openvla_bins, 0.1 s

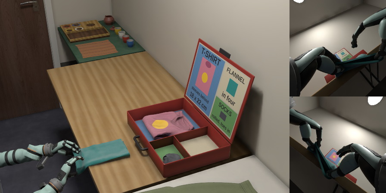R -285 299 1648, 62 -8 78, 23 -93 -29, 60, tips 14 4 105, 18 77 105, 4 77 106. L -305 249 1719, 92 36 12, -37 81 45, 0, tips 12 -29 105, 18 -41 105, 3 -42 107. Base. Camera 1882, -2 -86 -51

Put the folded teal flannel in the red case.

131 127 130 128 128 128 211 128 128 128 128 128 128 128 128 128 128 128 128 128 128 128 0 128 128 128 128 128 128 128 128 128 128 128 128
